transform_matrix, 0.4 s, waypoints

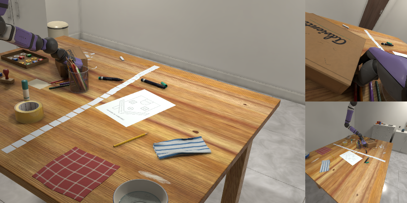R 90 283 16, -16 25 -96, 79 61 3, 4, tips 16 29 122, 16 63 122, 7 33 78, -8 29 71, -16 30 62. Base. Camera 887 -1168 727, -22 86 -46, 96 28 6
matrix: -0.592 0.790 -0.160 0.090 0.750 0.613 0.248 0.283 0.294 0.026 -0.955 0.016; gripper: 0.004; thumb: 0.016 0.029 0.122; index: 0.016 0.063 0.122; middle: 0.007 0.033 0.078; ring: -0.008 0.029 0.071; little: -0.016 0.030 0.062
base: 0.000 0.000 0.000

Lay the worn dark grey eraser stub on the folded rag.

matrix: -0.593 0.790 -0.158 0.094 0.750 0.613 0.248 0.278 0.292 0.028 -0.956 0.045; gripper: 0.000; thumb: 0.016 0.036 0.120; index: 0.017 0.057 0.121; middle: 0.007 0.032 0.072; ring: -0.008 0.028 0.065; little: -0.016 0.031 0.058
